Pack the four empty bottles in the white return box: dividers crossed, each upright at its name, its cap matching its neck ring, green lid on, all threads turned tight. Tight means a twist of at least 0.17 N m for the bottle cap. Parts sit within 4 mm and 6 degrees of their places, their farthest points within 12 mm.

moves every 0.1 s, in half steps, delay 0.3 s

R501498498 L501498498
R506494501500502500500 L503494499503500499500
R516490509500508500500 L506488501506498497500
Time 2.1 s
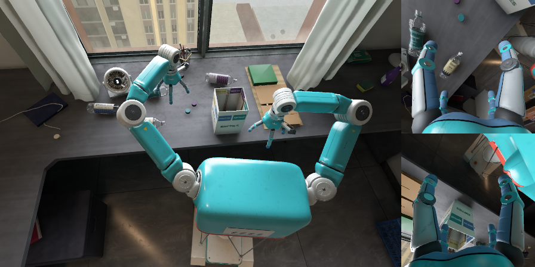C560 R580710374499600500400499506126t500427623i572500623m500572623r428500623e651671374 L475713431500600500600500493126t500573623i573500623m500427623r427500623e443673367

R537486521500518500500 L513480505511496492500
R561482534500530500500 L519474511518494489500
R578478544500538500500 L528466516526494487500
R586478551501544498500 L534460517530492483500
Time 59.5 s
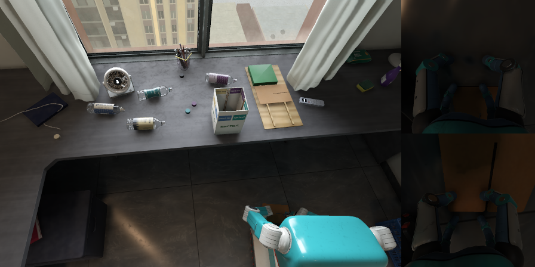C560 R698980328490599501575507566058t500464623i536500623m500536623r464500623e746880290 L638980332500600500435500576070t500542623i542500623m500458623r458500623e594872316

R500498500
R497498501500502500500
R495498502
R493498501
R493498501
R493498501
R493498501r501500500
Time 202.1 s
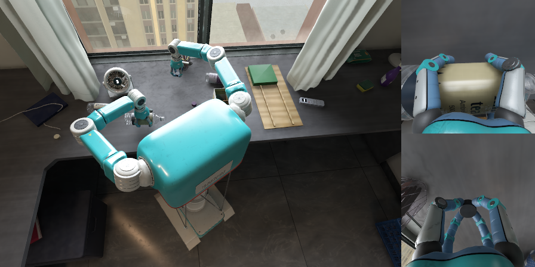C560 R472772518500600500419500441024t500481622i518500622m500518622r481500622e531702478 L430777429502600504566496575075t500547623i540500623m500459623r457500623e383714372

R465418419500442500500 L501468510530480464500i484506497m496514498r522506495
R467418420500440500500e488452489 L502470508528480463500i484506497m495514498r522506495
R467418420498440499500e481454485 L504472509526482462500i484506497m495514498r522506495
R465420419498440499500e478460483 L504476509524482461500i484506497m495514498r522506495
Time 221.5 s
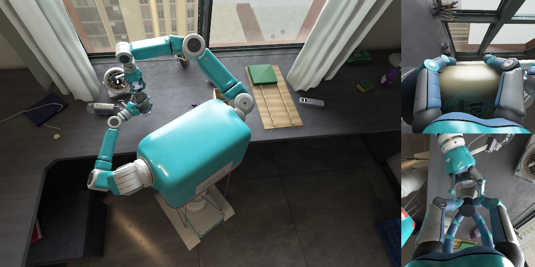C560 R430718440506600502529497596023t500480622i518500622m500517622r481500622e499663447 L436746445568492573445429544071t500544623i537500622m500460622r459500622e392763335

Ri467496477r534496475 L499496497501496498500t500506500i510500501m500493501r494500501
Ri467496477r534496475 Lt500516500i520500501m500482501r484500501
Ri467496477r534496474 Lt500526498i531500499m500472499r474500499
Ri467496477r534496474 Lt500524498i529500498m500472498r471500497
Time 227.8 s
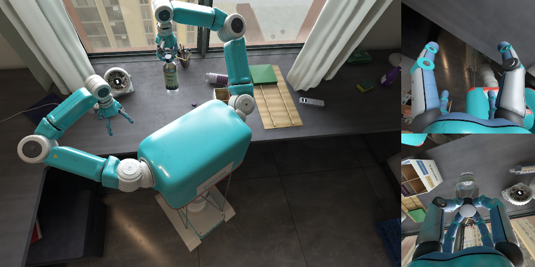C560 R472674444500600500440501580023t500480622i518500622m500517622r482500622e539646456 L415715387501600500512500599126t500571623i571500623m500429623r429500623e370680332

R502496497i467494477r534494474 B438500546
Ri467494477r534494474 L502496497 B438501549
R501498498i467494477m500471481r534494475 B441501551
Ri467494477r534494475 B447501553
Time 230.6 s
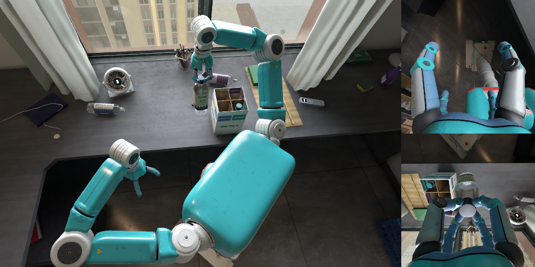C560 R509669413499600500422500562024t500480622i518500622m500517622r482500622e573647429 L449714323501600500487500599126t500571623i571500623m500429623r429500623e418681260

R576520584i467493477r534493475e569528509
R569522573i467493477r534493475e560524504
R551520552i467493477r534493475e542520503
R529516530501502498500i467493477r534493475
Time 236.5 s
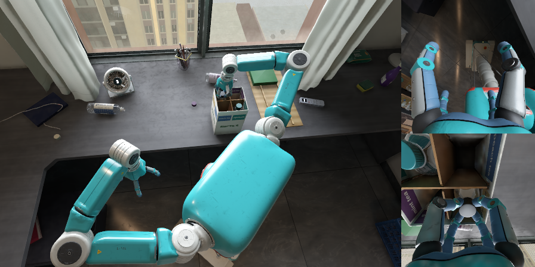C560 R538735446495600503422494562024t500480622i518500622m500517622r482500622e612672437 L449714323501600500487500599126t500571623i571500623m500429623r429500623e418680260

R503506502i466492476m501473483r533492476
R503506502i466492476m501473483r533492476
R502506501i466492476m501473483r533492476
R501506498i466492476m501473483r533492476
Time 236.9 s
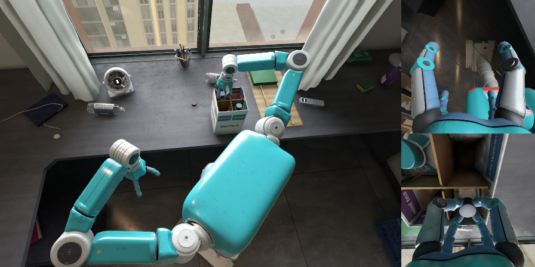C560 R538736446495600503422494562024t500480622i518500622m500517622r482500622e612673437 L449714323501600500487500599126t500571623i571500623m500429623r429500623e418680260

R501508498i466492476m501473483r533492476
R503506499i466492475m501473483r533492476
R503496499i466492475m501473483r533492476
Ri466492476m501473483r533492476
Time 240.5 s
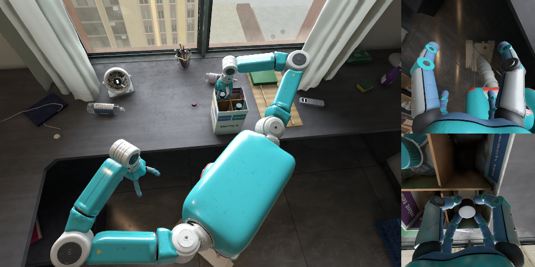C560 R538738446495600503422494562037t500475623i525500623m500525623r475500623e612673437 L449714323501600500487500599126t500571623i571500623m500429623r429500623e418680260

R498460499
R500448500
R503442499
R501452498
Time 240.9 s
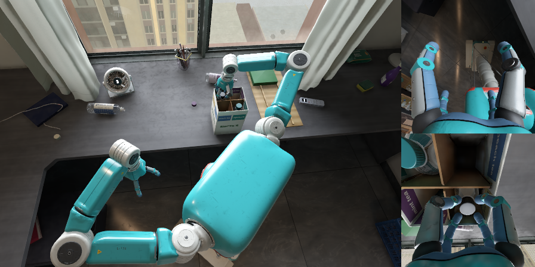C560 R538734446495600503422494562037t500475623i526500623m500525623r474500623e612673437 L449714323501600500487500599126t500571623i571500623m500429623r429500623e418680260

R500468500
R500484500
hold
hold
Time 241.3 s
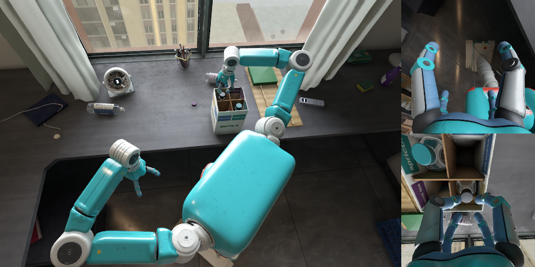C560 R538724446495600503422494562037t500475623i526500623m500525623r474500623e613671436 L449714323501600500487500599126t500571623i571500623m500429623r429500623e418680260

R503506499499500497500r501500500
R503516499497500496500
R502528501497500494500
R502536501497500494500
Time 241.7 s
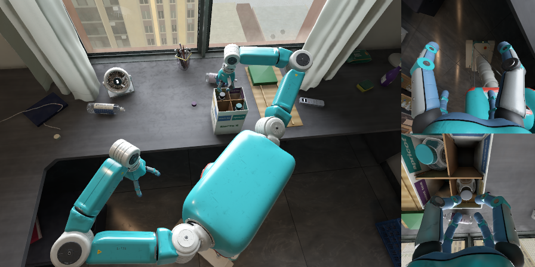C560 R538722447495600503422494562037t500475623i526500623m500525623r474500623e613671436 L449714323501600500487500599126t500571623i571500623m500429623r429500623e418680260

R503536499496500495500
R503530499
R503522499
R503514499
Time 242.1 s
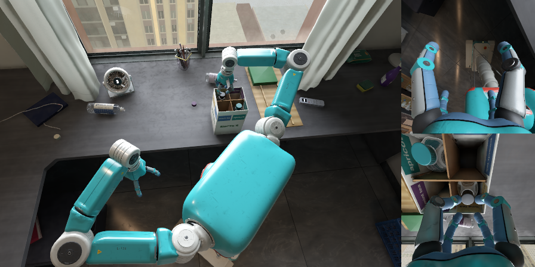C560 R538728447499600501422499562037t500475623i526500623m500525623r475500623e611671437 L449714323501600500487500599126t500571623i571500623m500429623r429500623e418680260

R501506498
hold
R501498498
hold
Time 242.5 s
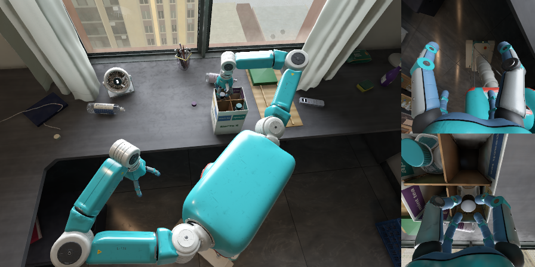C560 R539734447500600500422500562037t500475623i526500623m500525623r475500623e610672438 L449714323501600500487500599126t500571623i571500623m500429623r429500623e418680260

hold
R503500499
R503502499
R500504500501500498500
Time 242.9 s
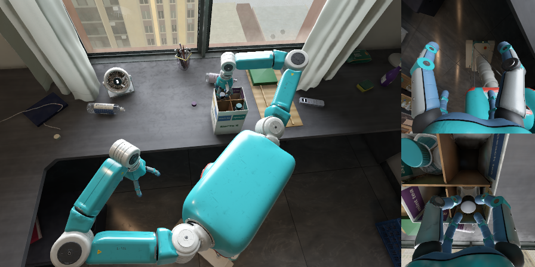C560 R538734447500600500422500562037t500475623i526500623m500525623r475500623e610672438 L449714323501600500487500599126t500571623i571500623m500429623r429500623e418680260

R500506500
R501508498
R501508498
R503504499
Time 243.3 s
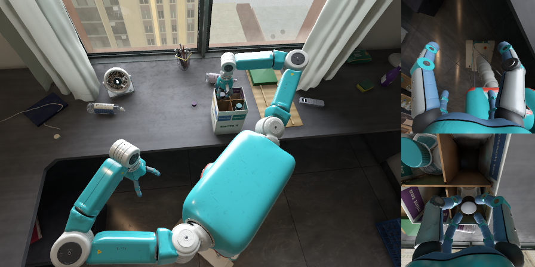C560 R539735447500600500422500562037t500475623i526500623m500525623r475500623e610673438 L449714323501600500487500599126t500571623i571500623m500429623r429500623e418680260

R502502501
hold
hold
R501498498
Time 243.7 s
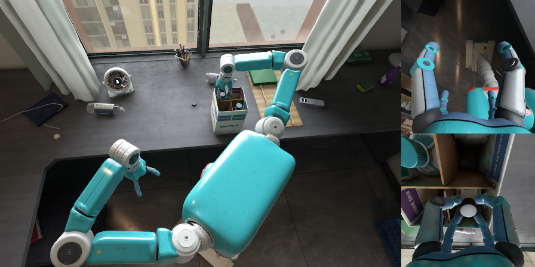C560 R539737447501600500422501562037t500475623i526500623m500525623r475500623e610673438 L449714323501600500487500599126t500571623i571500623m500429623r429500623e418680260

hold
Rt500501500m500499500
Rt500505500i496500500m500495500r504500500
hold
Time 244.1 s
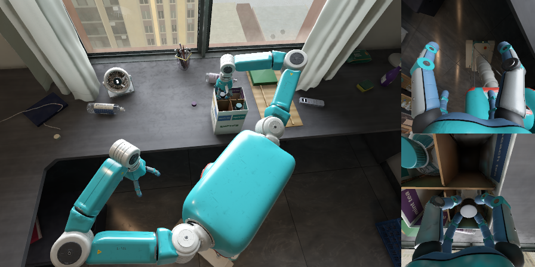C560 R539737447501600500422501562037t500475623i526500623m500525623r475500623e610673438 L449714323501600500487500599126t500571623i571500623m500429623r429500623e418680260

Rt500505500i496500500m500495500r504500500
Rt500505500i495500500m500495500r505500500
Rt500501500m500499500
Ri495500500r499500500
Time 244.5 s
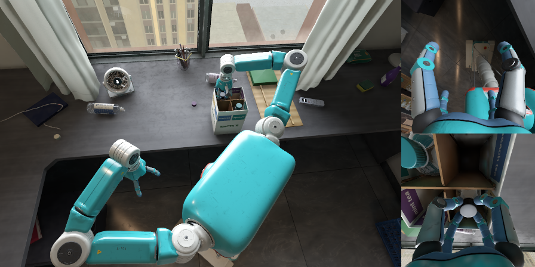C560 R539737447501600500422501562030t500479623i523500623m500522623r478500623e610673438 L449714323501600500487500599126t500571623i571500623m500429623r429500623e418680260

Rt500506497i494500497m500491496r506500497
Rt500512495i486500493m500482492r515500493
Rt500516493i482500490m500478489r521500490
Rt500512495i486500493m500482492r516500493
Rt500512494i485500493r516500492
Rm500482491
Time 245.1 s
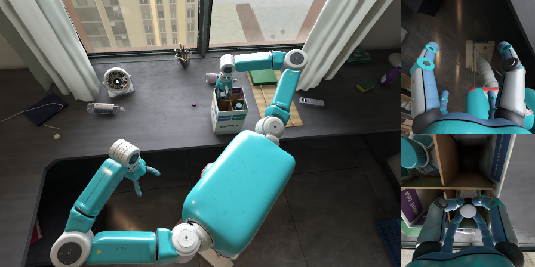C560 R539737447501600500422501562026t500481623i519500623m500520623r480500623e610673438 L449714323501600500487500599126t500571623i571500623m500429623r429500623e418680260

Rt500513494r517500492
Ri484500492m500481491
Rt500513493m500480490r518500491
R500494500i483500491
R500490500t500514493
R501490498i482500491m500479489r519500490
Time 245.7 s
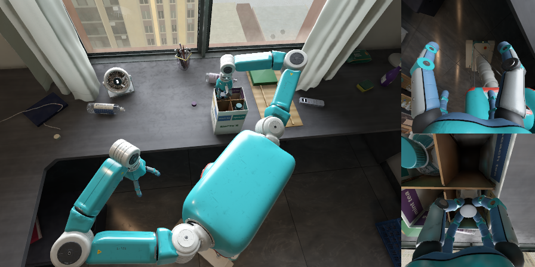C560 R539737447501600500422501562025t500482623i519500622m500520623r481500623e610673438 L449714323501600500487500599126t500571623i571500623m500429623r429500623e418680260

R502494497499500502500
R502498497t500515493m499478489r520500490
R501502498i481500490m499478488r520500489
R501504498t500515492r521500489
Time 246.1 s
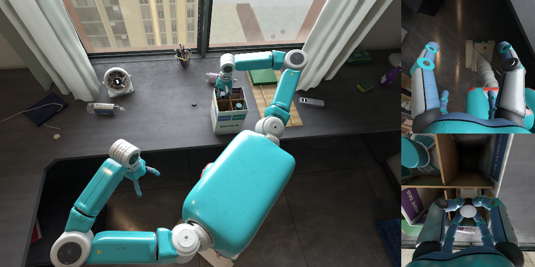C560 R539736447501600500422501562025t500482623i519500622m500520623r481500623e610673438 L449714323501600500487500599126t500571623i571500623m500429623r429500623e418680260

R501506498m499477488
R503506499t500516491i480500489
R503506499m499477487r522500488
R501498498
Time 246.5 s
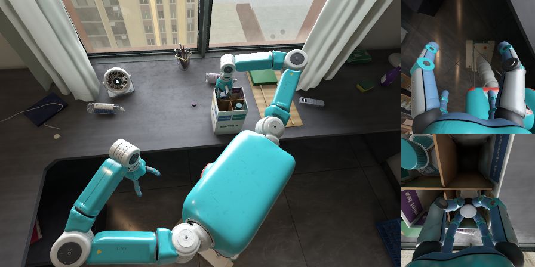C560 R539737446500600499422500562025t500482623i519500622m500519623r481500622e610673438 L449714323501600500487500599126t500571623i571500623m500429623r429500623e418680260

hold
hold
hold
hold
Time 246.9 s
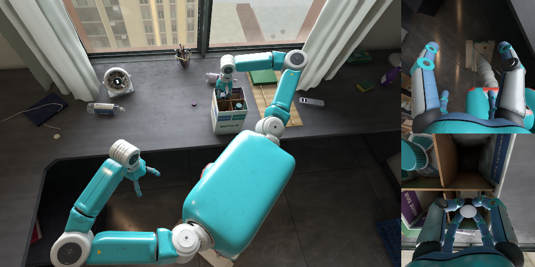C560 R539738446500600499422500562024t500482623i519500622m500519623r481500622e610673438 L449714323501600500487500599126t500571623i571500623m500429623r429500623e418680260

R502498501
Rt500510495i486500494m499484493r515500493
Rt500502499i497500499m500496499r504500499
Rt500499500i501500500m500501500r499500500
Rt500498500i502500500m500502500r498500500
Rt500497500i503500500m500503500r497500500
Rm500503500r497500500
Rt500498500
Rt500498500
Rt500498500i501500500r499500500
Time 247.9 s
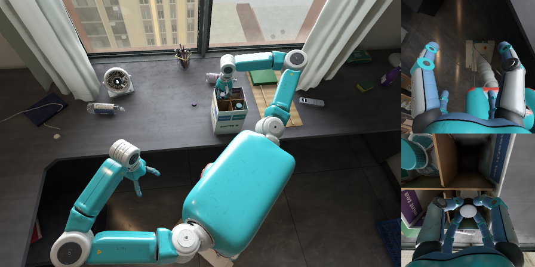C560 R539738446500600499422500562031t500478623i522500623m500522623r478500623e610673438 L449714323501600500487500599126t500571623i571500623m500429623r429500623e418680260

Ri501500500
Ri501500500r499500500
hold
Ri501500500
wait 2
R501490498
R501480498
R500470500
R500460500
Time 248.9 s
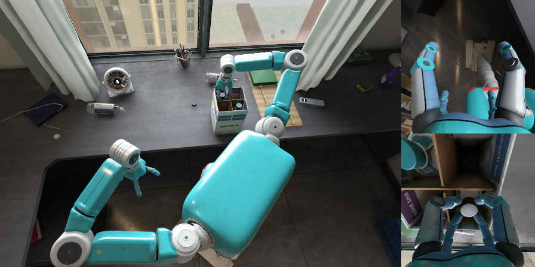C560 R539738446500600499422500562035t500476623i525500623m500524624r475500623e610673438 L449714323501600500487500599126t500571623i571500623m500429623r429500623e418680260

R503448499
R503442499
R501452498
R500470500
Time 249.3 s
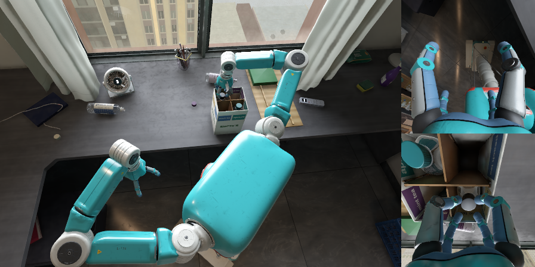C560 R538732446500600499422500562035t500476623i525500623m500524624r475500623e610672438 L449714323501600500487500599126t500571623i571500623m500429623r429500623e418680260

R500484500
hold
hold
hold
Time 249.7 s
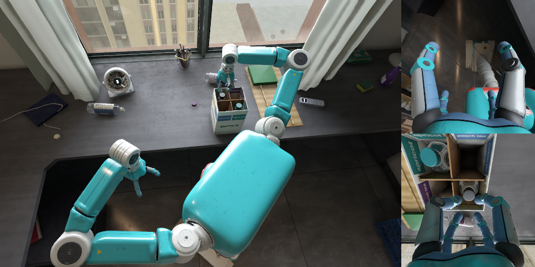C560 R539723446500600499422500562035t500476623i525500623m500524624r475500623e611671437 L449714323501600500487500599126t500571623i571500623m500429623r429500623e418680260

hold
hold
hold
R503500499
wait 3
B501500502
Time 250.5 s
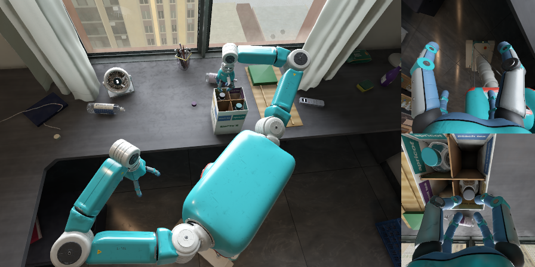C560 R539722447500600499422500562035t500476623i525500623m500524624r475500623e611671437 L449714323501600500487500599126t500571623i571500623m500429623r429500623e418680260

B504500510
B507500522
R497498501 B511501534
L499498497 B514502544
R496498500 B518503552
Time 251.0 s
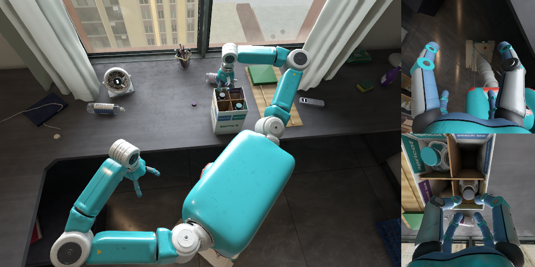C560 R537722447500600499421500562035t500476623i525500623m500524624r475500623e609671438 L448714323501600500486500599126t500571623i571500623m500429623r429500623e417680260

B521504558
B523506560
R498498499 B525507560
L501498498 B527509558
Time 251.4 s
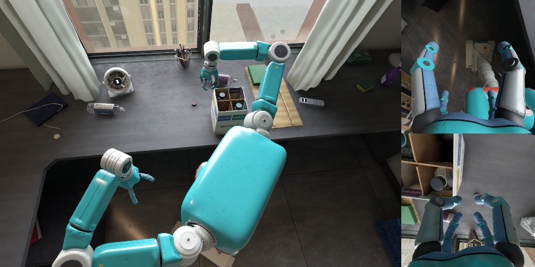C560 R515722449500600499414500550035t500476623i525500623m500524624r475500623e587671450 L443714313500600501473500596126t500571623i571500623m500429623r429500623e421680247

B527511557
B527513558
B525515556
B524517552
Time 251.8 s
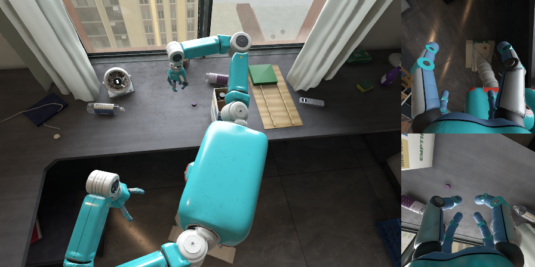C560 R474722445500600499404500529035t500476623i525500623m500524624r475500623e545671463 L436714297500600501452500588126t500571623i571500623m500429623r429500623e430680228

B522519547
B519521540
L500498500 B516523533
B513525524
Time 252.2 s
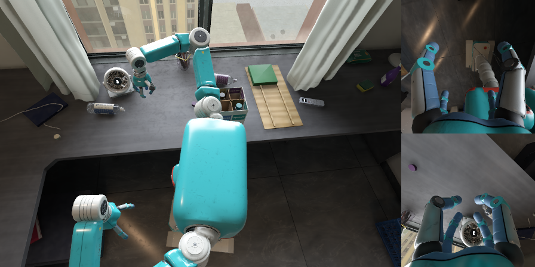C560 R435722434500600499400500507035t500476623i525500623m500524624r475500623e499671467 L432714281500600501433500574126t500571623i571500623m500429623r429500623e442680212

R502498501 B510526514
B506528504
B502529493
R508496502 L505496503 B500529486
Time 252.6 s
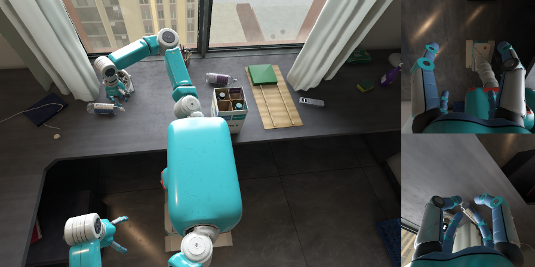C560 R409722420500600500401500490035t500476623i525500623m500524624r475500623e467671463 L431714269500600501422500562126t500571623i571500623m500429623r429500623e452680202

B504529485
B512528480
R497498498 B521527459
R496500503 L495500502 B528526438
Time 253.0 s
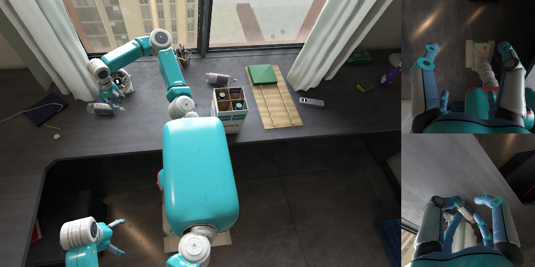C560 R405722419501600500401500489035t500476623i525500623m500524624r475500623e463671463 L429714268500600501421500561126t500571623i571500623m500429623r429500623e451680201

L500496504 B534523422
R503498504500502500500 L501496503 B539520414
B545518405
L496500503 B549515397
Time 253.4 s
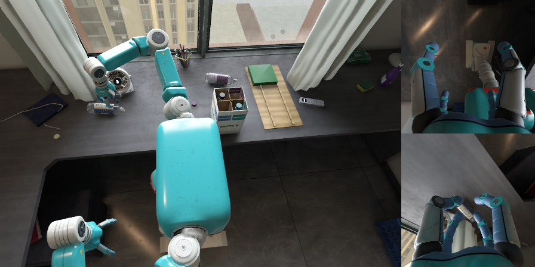C560 R401722421500600500400500492035t500476623i525500623m500524624r475500623e460671463 L418714269500600501423500564126t500571623i571500623m500429623r429500623e438680202

B552512393
L499498502 B553508392
L499498502500502500500 B554504391
R501498503 B553500392
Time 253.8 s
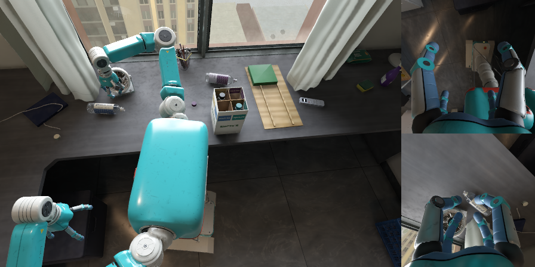C560 R402722437500600500401500512035t500476623i525500623m500524624r475500623e468671467 L391714284500600501436500577126t500571623i571500623m500429623r429500623e398680215

B552497399
B549493413
B546491428
R500498500 B542489445
